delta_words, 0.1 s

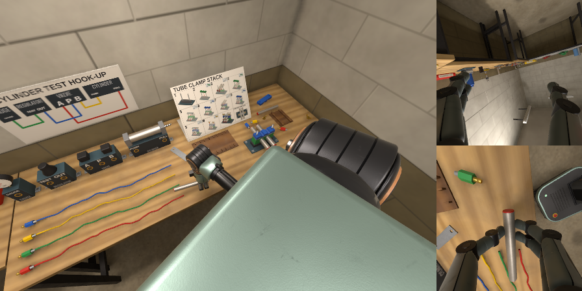R -74 756 352, -5 99 10, 30 11 -95, 12, tips 0 -14 145, 12 15 146, -12 16 146. L -525 691 -271, -95 29 -10, 1 -30 -95, 126, tips 0 75 145, 12 -74 147, -12 -74 147. Base. Head -47 54. Camera 824, 0 81 59, 100 0 0

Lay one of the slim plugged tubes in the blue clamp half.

R right 13 up 21 away 33 tipaway 8 cw 14 tipleft 7 close 12t500527485i500476489m500479491 L right 1 B500500500
